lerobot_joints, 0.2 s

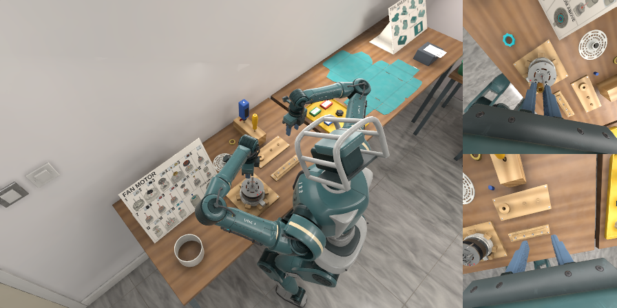R joints 116 76 -98 131 -74 98 70, 318 -291 995, 0 1 -100, -26 -97 -1, 45. L joints 118 24 -98 111 -65 84 -66, 358 39 1018, 1 0 -100, 49 -87 0, 14. Torso joints 338. Base. Camera -11 625 2147, 35 -46 -82, -83 -56 -4
{"right_j1.pos": 116.1, "right_j2.pos": 76.2, "right_j3.pos": -98.5, "right_j4.pos": 130.8, "right_j5.pos": -73.8, "right_j6.pos": 98.4, "right_j7.pos": 70.4, "right_grip.pos": 41, "left_j1.pos": 118.1, "left_j2.pos": 23.6, "left_j3.pos": -98.5, "left_j4.pos": 111.2, "left_j5.pos": -65.3, "left_j6.pos": 84.0, "left_j7.pos": -65.9, "left_grip.pos": 13, "t1.pos": 338.4, "forward.pos": 0.0, "left.pos": 0.0, "turn_left.pos": 0.0}

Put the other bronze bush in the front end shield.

{"right_j1.pos": 116.1, "right_j2.pos": 76.1, "right_j3.pos": -98.5, "right_j4.pos": 130.8, "right_j5.pos": -73.8, "right_j6.pos": 98.3, "right_j7.pos": 70.5, "right_grip.pos": 41, "left_j1.pos": 118.1, "left_j2.pos": 20.6, "left_j3.pos": -97.6, "left_j4.pos": 110.6, "left_j5.pos": -64.4, "left_j6.pos": 83.3, "left_j7.pos": -62.5, "left_grip.pos": 0, "t1.pos": 338.3, "forward.pos": -0.1, "left.pos": 0.0, "turn_left.pos": 0.0}
